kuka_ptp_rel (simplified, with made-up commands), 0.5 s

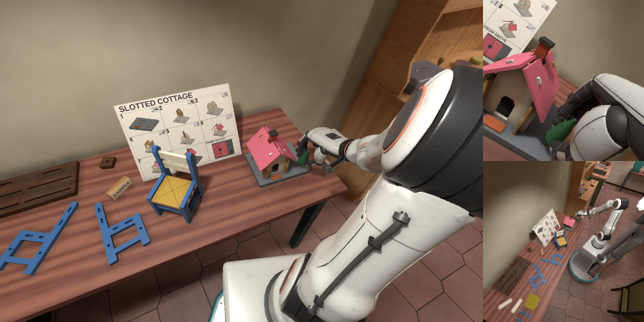R joints 40 6 135 71 48 -135, 519 -151 92, 23 12 -97, 94 24 25, 22, tips 22 44 177, 34 88 178, 9 87 178, -14 61 79, -31 59 72. Torso joints 485. Base. Camera 16 148 726, 63 -7 -78, -10 -99 0

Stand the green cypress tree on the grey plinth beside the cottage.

PTP_REL {A1 -4.12, A2 1.64, A3 -6.01, A4 -13.49, A5 -4.88, A6 19.94}
GRIP(7.5)
